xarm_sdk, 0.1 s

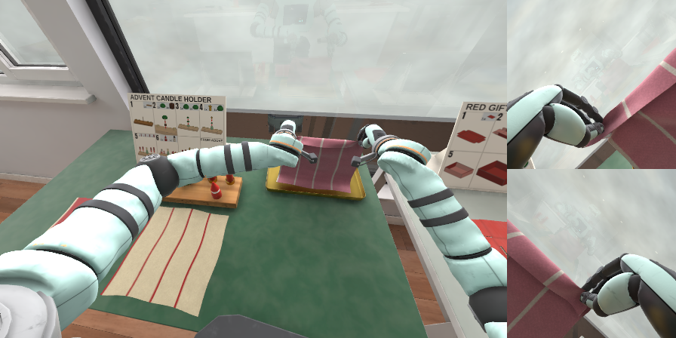R 697 -172 200, 55 6 -83, 83 8 56, 0, tips 14 38 102, 17 49 105, 3 47 104. L 674 57 199, 55 6 -83, -83 -8 -55, 0, tips 15 -38 102, 20 -48 105, 3 -48 104. Base. Head 15 38. Camera 156 22 586, 66 21 -72, 26 -97 -4
right.set_servo_cartesian([697.5, -172.2, 199.8, 146.2, -0.3, 96.1])
right.set_gripper_position(0)
right.move_thumb(13.7, 38.2, 101.9)
right.move_index(17.4, 49.0, 104.7)
right.move_middle(3.0, 46.6, 103.7)
left.set_servo_cartesian([674.2, 56.5, 199.5, -146.3, 0.3, -84.2])
left.set_gripper_position(0)
left.move_thumb(15.0, -37.8, 102.2)
left.move_index(19.7, -48.5, 104.5)
left.move_middle(3.0, -47.8, 104.4)
base.move(0.0, 0.0, 0.0)
head.move(15.1, 37.9)

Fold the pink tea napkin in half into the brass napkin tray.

right.set_servo_cartesian([698.1, -172.4, 198.9, 146.1, -0.3, 96.0])
right.move_thumb(15.7, 56.0, 92.8)
right.move_index(16.4, 33.7, 98.2)
right.move_middle(3.8, 41.5, 101.5)
left.set_servo_cartesian([674.7, 56.9, 198.3, -146.1, 0.1, -84.2])
left.move_thumb(16.0, -56.4, 92.5)
left.move_index(16.7, -34.7, 98.1)
left.move_middle(4.0, -41.7, 101.2)
base.move(0.1, 0.0, 0.0)
head.move(15.2, 37.9)
